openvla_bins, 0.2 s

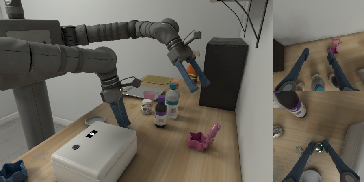R -44 129 677, 26 91 32, -7 35 -93, 33. L 234 -23 669, 45 87 -21, -74 24 -63, 70. Camera 385, 0 -94 -35

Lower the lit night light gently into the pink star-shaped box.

129 121 126 128 128 128 60 128 128 128 128 128 128 145
